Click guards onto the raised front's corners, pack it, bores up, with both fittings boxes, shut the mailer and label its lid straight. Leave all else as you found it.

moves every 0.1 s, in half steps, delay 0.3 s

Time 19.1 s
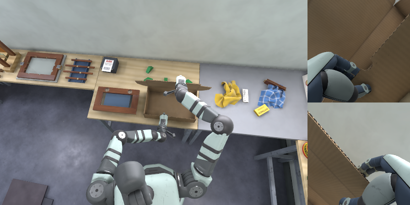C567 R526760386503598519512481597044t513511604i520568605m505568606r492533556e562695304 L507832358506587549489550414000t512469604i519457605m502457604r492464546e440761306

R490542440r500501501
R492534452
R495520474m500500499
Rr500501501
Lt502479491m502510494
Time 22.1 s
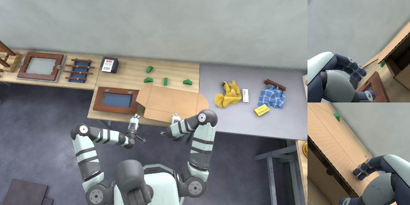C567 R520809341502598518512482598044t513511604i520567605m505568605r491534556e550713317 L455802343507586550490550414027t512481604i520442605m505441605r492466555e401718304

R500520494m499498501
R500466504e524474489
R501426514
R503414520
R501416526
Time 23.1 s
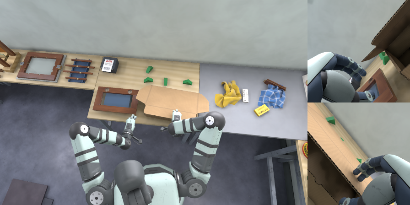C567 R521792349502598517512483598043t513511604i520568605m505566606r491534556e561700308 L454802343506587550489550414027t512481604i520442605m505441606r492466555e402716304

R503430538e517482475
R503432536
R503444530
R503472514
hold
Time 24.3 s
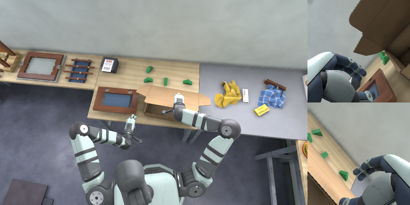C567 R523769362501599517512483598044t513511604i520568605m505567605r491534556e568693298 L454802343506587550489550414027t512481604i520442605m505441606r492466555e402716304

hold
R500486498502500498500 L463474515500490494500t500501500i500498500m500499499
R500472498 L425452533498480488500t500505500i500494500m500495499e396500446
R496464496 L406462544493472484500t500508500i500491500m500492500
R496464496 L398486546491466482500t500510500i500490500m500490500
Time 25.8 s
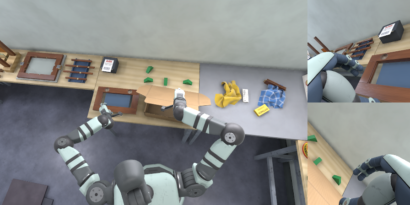C567 R522752362502598518512482598044t513511604i520568605m505567605r491534556e568686292 L408803365503593536566525429055t513494604i520427605m506427605r492466555e377733292

L502498498500500500500
hold
B502500498
B507500493
B515500485
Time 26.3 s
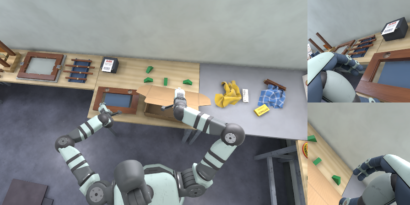C567 R522752362502598518512482598044t513511604i520568605m505567605r491534556e568686291 L407803365503594535567524430055t513494604i520427605m506427605r492466555e378734293

B524500477
B531500470
B538500464
B543500459
B547500455
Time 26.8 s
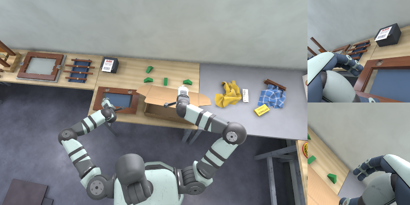C567 R530752369504598518518482597044t513511604i520568605m505567605r491534556e571686295 L416802379505593535563524426055t513494604i520427605m506427605r492466555e382734309

B549499452
B552499449
B552499449
B552499449
B549499453
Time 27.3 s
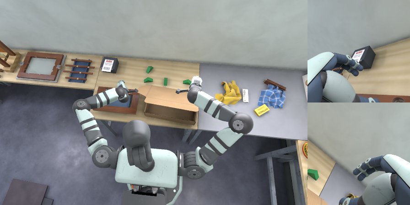C567 R550752383506598517533482593044t513511604i520568605m505567605r491534556e579686303 L439803411511594534551524417055t513494604i520427605m506427605r492466555e393734342

B545500457
B541500460
B535500465
B529500472
B522500479
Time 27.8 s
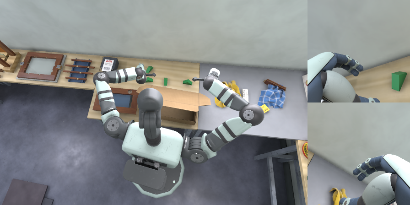C567 R576752395509598515549482585044t513511604i520568605m505567605r491534556e590686311 L472803442516594531535524409055t513494604i520427605m506427605r492466555e414734383

B513500487
hold
hold
hold
hold
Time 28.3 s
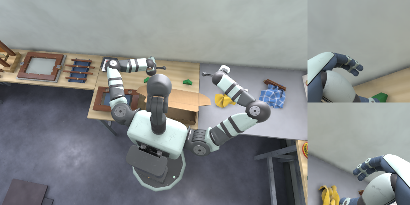C567 R589752399510598514556482581044t513511604i520568605m505567605r491534556e597686314 L489803455519594530527524407055t513494604i520427605m506427605r492466555e429733403

hold
hold
hold
hold
hold
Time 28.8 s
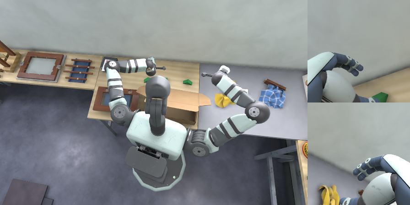C567 R589752398510598515556482581044t513511604i520568605m505567605r491534556e596686314 L488803454519594530527524407055t513494604i520427605m506427605r492466555e429734403

L485520519490480496500
L472542543478460493500
L466552551476452491500
L464550549480448491500
L462548548486448489500
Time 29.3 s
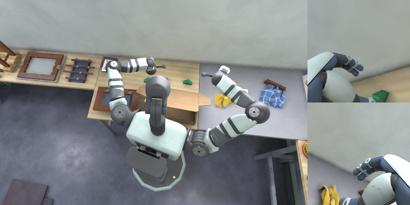C567 R589752398510598515556482581044t513511604i520568605m505567605r491534556e596686314 L485807458517595525541516410055t513494604i520427605m506427605r492466555e433736404

L466544541490452488500
R498498496 L477528523494468492500
hold
L498498498
hold
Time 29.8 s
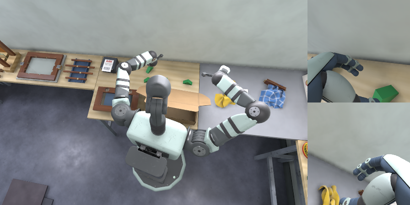C567 R589752398510598515556482581044t513511604i520568605m505567605r491534556e596686314 L477819470517597519575500433055t513494604i520427605m506427605r492466555e444742405

L498502498
L496524498
L492548498500498500500
L490558500500496500500
L494554500502496500500
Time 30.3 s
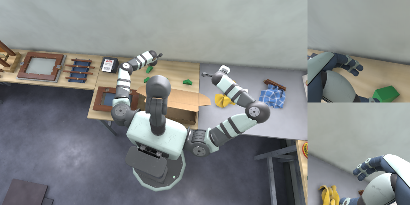C567 R589752398510598515556482581044t513511604i520568605m505567605r491534556e596686314 L476822470517597519576500435055t513494604i520427605m506427605r492466555e446744405

L496548498
L496540498
L498536496
L498532498
L498530498
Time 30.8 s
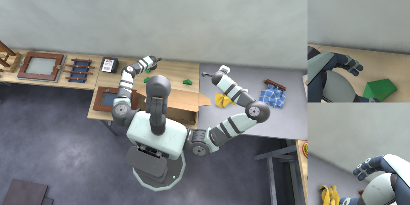C567 R589752398510598515556482581044t513511604i520568605m505567605r491534556e596686314 L475836470516597520577500437055t513494604i520427605m506427605r492466555e450752403

L500528498
L498518496
hold
hold
hold
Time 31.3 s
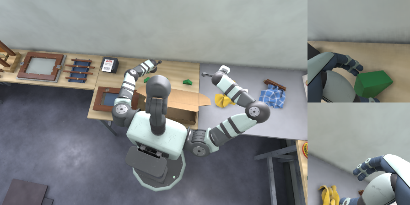C567 R589752398510598515556482581044t513511604i520568605m505567605r491534556e596686314 L475844470516597520577500437055t513494604i520427605m506427605r492466555e453757402

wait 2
Lt500496500i500504500m500503500
Lt500494500i500505500m500505500
Li500505500m500505500
Lt500495500i500505500m500505500
Lt500496500i500505500m500505500
L500498498t500496500i500505500m500505500
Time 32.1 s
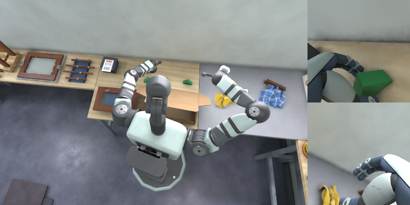C567 R589752398510598515556482581044t513511604i520568605m505567605r491534556e596686314 L474844470516597520577500437045t513490604i520432605m505431605r492466555e453757402

Lt500496500i500505500m500505500
Lt500496500i500505500m500505500
Lt500496500i500505500m500505500
Lt500496500i500505500m500505500
Lt500496500i500505500m500505500
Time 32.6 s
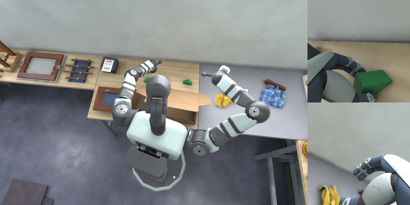C567 R589752398510598515556482581044t513511604i520568605m505567605r491534556e596686314 L475844470516597520577500437033t513484604i520439605m505438605r492466555e453757402

Lt500496500i500505500m500505500
Li500502499m500501499
Lt501487497i499505498m500504498r500500498
Lt501479493i499508497m499508496
Lt502477492i498510497m499510496r500500497
Lt502478493i498512497m499511496
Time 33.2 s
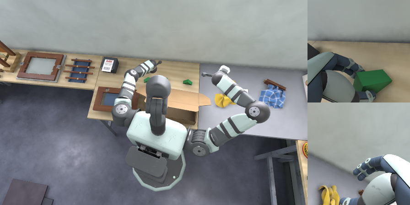C567 R589752398510598515556482581044t513511604i520568605m505567605r491534556e596686314 L475844470516597520577500437025t513482605i520445606m506444605r492466555e453757402

Lr500500498
Lr500500498
Lr500500498
hold
Li499512496r500500498
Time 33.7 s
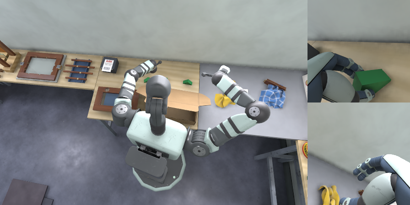C567 R589752398510598515556482581044t513511604i520568605m505567605r491534556e596686314 L475844470516597520577500437022t513479604i519444605m505444605r492466552e453757402

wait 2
Lr500499498
hold
L500490496
L500476496e490494502
L498458498t501478493r500499500
L496444498
L500432498
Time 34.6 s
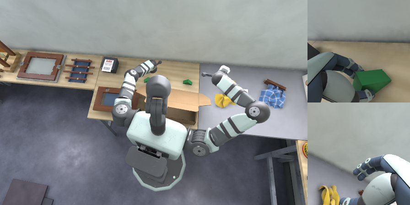C567 R589752398510598515556482581044t513511604i520568605m505567605r491534556e596686314 L475844470516597520577500437022t513479604i520445605m505445605r492465547e453757402

L498426496
L500442496
L500472498
hold
L498498498
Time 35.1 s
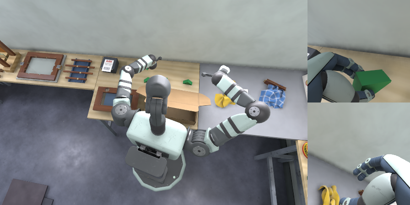C567 R589752398510598515556482581044t513511604i520568605m505567605r491534556e596686314 L474829470516596521577500437022t512479604i520445605m505444605r492464547e447748404

hold
hold
Rt500504500i500496500m500496500 L479466479484502499500
Rt500505500i500495500m500495500 L460438462466504495500
Rt500505500i500495500m500495500 L448444448456504494500e456442502
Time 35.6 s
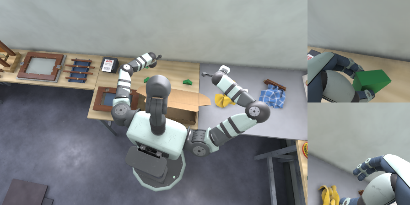C567 R589752398510598515556482581044t513511604i520568605m505567605r491534556e596686314 L475825470516597520577500437022t512479604i520445605m505444605r492464547e446746404

Rt500504500i500495500m500495500e500502502 L444468438452506492500e462446497
Rt500504500i500495500m500495500e498502504 L445486434451506488500e464456495
Rt500504500i500495500m500495500 L449498432451504486500e468468493
Rt500504500i500495500m500495500 L453504430453504482500e466476491
Rt500504500i500495500m500495500 L455504428455504480500e464482489
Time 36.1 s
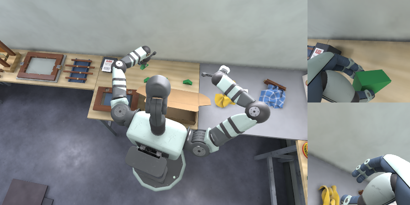C567 R589752398510598515556482581032t513517604i520561605m505561605r491534556e596686314 L463815458522597487574475438022t512479604i520445605m505444605r492464547e434733404

Rt500504500i500495500m500495500 L457502428455502476500e466486489
Rt500504500i500494500m500494500 L461500429457500472500e468490489
Rt500504500i500494500m500494500 L465494433461500470500e470490489
Rt500504500i500494500m500494500 L470492439465498471500e476496491
Rt500505500i500494500m500494500 L480494461477498481500e490500496
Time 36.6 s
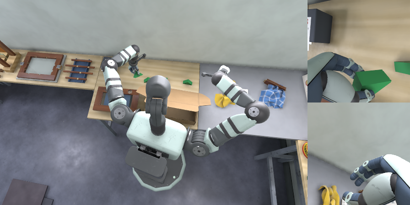C567 R589752398510598515556482581018t513522604i520553605m505553606r491534556e596686314 L452815438538577449564438455022t512479604i520445605m505444605r492464547e423728401

Rt500505500i500494500m500494500 L493496484
Rt500505500i500495500
Rt500505500
Rt500505500
Rt499505500
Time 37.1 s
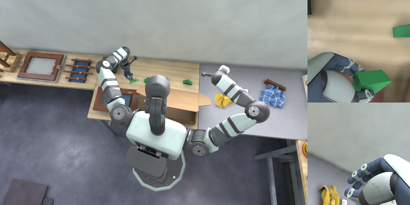C567 R588752398510598515556482581002t513529605i521544606m505543606r491534556e596686314 L447814427551557435552420470022t512479604i520445605m505444605r492464547e419727399

R500498496t500502499i499499499m500499499 L500498496t503478493
R502496496t500506498i499496499m500496498r500500499
Rt501513494i498493497m499493496r500500497 L502500496
Rt500506498i499497499m500497499
Rt500503499i499499499m500499499r500500498
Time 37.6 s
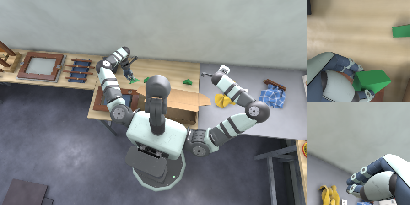C567 R589752398510598515556482581000t513534605i520542605m505542605r491534556e596686314 L447814427551557435552420470022t512479604i520445605m505444605r492464547e419727399

Rr500500498
Rr500500498 B500502500
B499510501
B499521502
L494500498 B499531503
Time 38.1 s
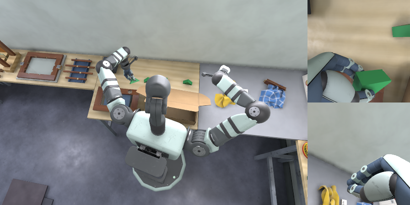C567 R589751398510598515556482581000t513535604i520542605m505541605r491534552e596686314 L447814427551557435552420470022t513479604i520445605m505445605r492464547e418727399

B498540504
B497548505
B497554505
B497557505
B497559505
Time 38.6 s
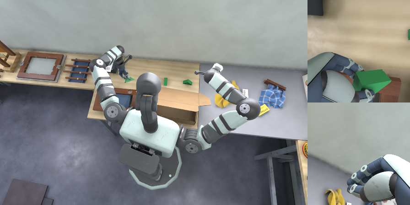C567 R574752404510598515555482582000t513535604i520542605m505541605r491534551e579685321 L432814431551557436553420471022t513479604i520445605m505445605r492464547e400727404

B497559506
L500498498 B497557506
B497552505
B497546504
B498537503
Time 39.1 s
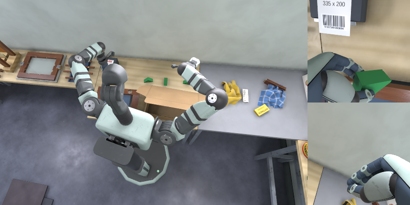C567 R545751415510598515553482583000t513535604i520542605m505541605r491534551e555686330 L402814439552557437553420472022t513479604i520445605m505445605r492464547e374727410

B499528503
B499517502
hold
hold
hold
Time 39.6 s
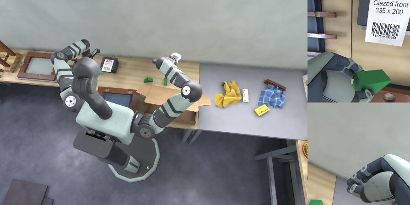C567 R519751423510598515552482584000t513535604i520542605m505541605r491534551e531686339 L377814445554557438553420473022t513479604i520445605m505445605r492464547e349727416

hold
hold
hold
hold
R502500496
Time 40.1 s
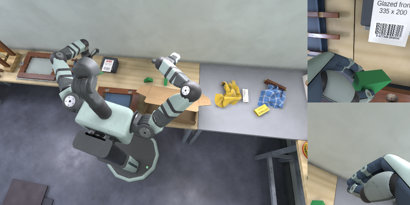C567 R520752423510598515552482584000t513535604i520542605m505541605r491534551e531686339 L377814445553557438554420473022t513479604i520445605m505445605r492464547e349727416

hold
hold
R472474503490480494500 L498502494496500496500
R440452508479462487500 L496504490494498490500
R424468507477454485500 L494506488492498488500
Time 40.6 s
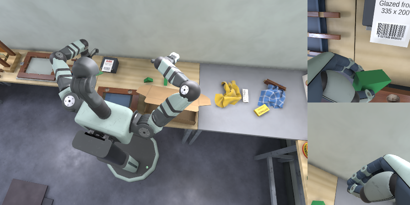C567 R519752423510598515552482584000t513535604i520542605m505541605r491534551e531686339 L376814445554557438554420473022t513479604i520445605m505445605r492464547e349727416

R420502503477452487500 L494506488492498488500e508506504
R422528497478450489500 L496506490492498488500e514506503
R422544489480450491500 L498506490492498488500
R419554483482450493500 L498506488492498488500
R415562477482448495500 L495506486492496488500
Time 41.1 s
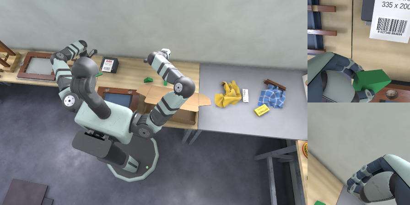C567 R502747424518598502517495598000t513535604i520542605m505541605r491534551e522681344 L375815443559548435547414479022t513479604i520445605m505445605r492464547e349729416

R411564469482448497500 L495506486492496488500
R409566466484450499500e490524544 L495506486494498488500
R410566459486450503500 L495506486494498488500
R412564455488450504500 L496506488493496486500
R412558451490452504500 L498506488493496486500
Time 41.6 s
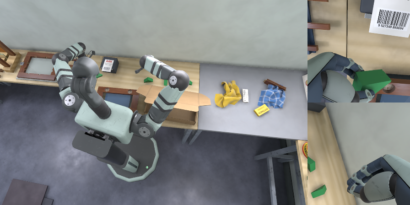C567 R482761420524597495474512596000t513535604i520542605m505541605r491534551e518683351 L375817441565537434538409487022t513479604i520445605m505445605r492464547e350732417

R412556447492454506500 L495506486496496488500
R414554443492456508500 L495506486496496488500
R414554441494458510500 L495506486495496486500
R414554439494458512500e478548551 L495506486495496486500
R417554437497460514500 L495506484496494488500
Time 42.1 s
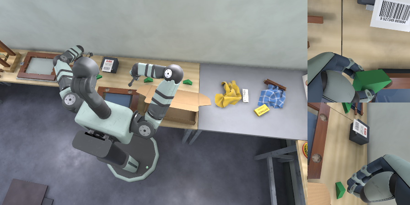C567 R458779408525597495434520572000t513535604i520542605m505541605r491534551e513689363 L373818439571525434527404493022t513479604i520445605m505445605r492464547e348736416

R421556435497462516500 L497508484498494488500
R423560435499464516500 L497508486497494486500
R425566437499466516500 L495506486497494486500
R432572439499470516500 L495506486499494486500
R442582446501474516500 L497508484499494486500
